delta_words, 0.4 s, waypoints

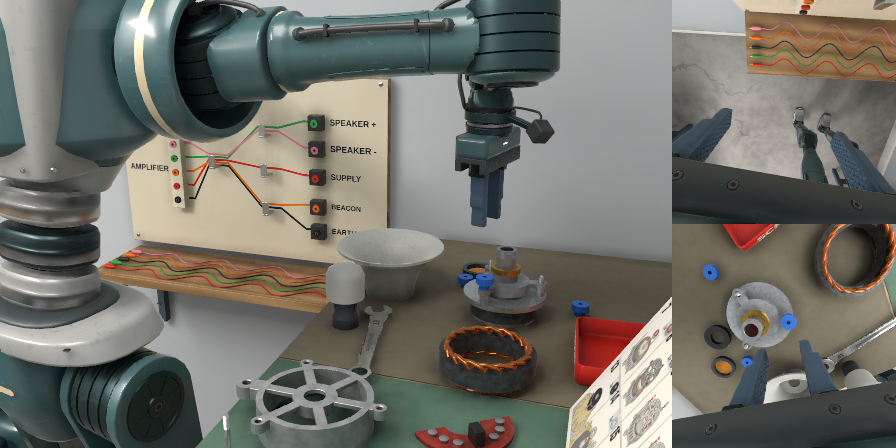R 213 306 975, 1 100 1, -61 2 -79, 35. L -449 230 1413, 0 100 0, 86 0 -51, 110. Base. Camera 481, 0 31 95, 100 2 0

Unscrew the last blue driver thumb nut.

R right 1 down 73 near 10 cw 31 tipleft 1 L away 1 B500500500
